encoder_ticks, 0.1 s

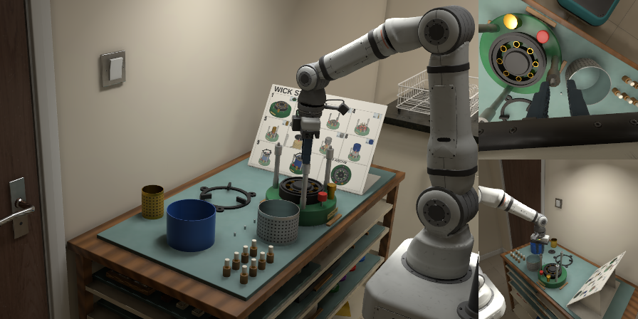R joints 8 5 118 0 57 139, 461 -57 220, 0 0 -100, -55 84 0, 24. Torso joints 508. Base. Camera -226 1359 815, 50 -79 -36, -83 -55 5
2139,2108,3387,2049,2697,3628,24,508,0,0,2048

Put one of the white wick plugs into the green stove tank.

2077,2102,3384,2048,2706,3655,23,508,0,0,2048
